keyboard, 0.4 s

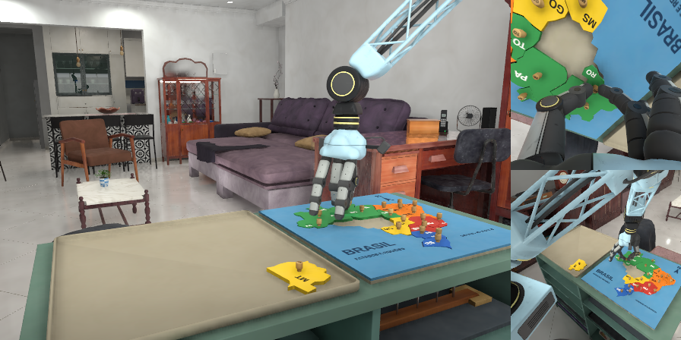R 208 260 936, -3 100 -5, -55 -6 -83, 6, tips 0 -17 175, 30 94 176, 0 13 177, -30 95 177. Base. Camera 326, 0 19 98, 100 1 0

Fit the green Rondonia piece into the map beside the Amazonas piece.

> d1 f24 s1 e1 x6
